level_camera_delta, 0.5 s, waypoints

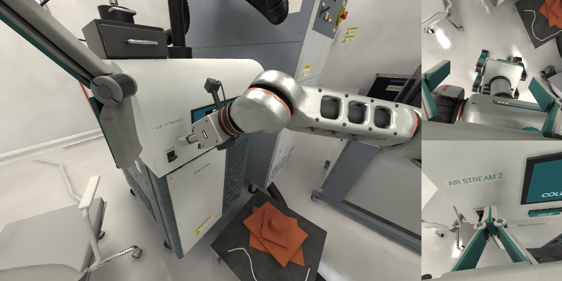R -77 215 359, -64 57 51, 62 0 78, 0. L -150 80 100, 0 100 0, 100 0 1, 144. Camera 1194, 0 51 86, 100 0 0

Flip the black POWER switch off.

R472535485500497501500 L500500500500500500500
